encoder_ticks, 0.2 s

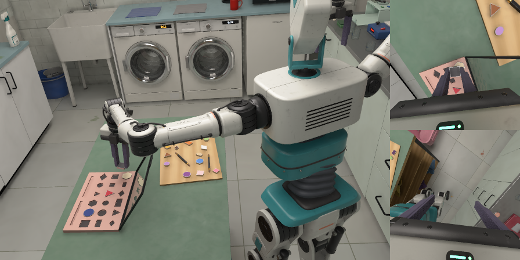R joints -2 131 36 106 -40 103 -144, 315 -307 391, 0 0 -100, 0 -100 0, 128. L joints 82 87 -87 84 85 -85 -40, 382 608 72, 0 9 -100, -61 -79 -7, 32. Torso joints 395. Base. Camera -816 691 963, 79 -27 -55, -37 -92 -8
2025,3536,2455,3255,1588,3215,412,128,2982,3039,1058,3006,3015,1081,1589,32,395,0,0,2048

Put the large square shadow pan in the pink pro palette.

2026,3536,2455,3255,1588,3215,412,128,2965,3097,1060,2983,3027,1098,1543,1,395,0,0,2048
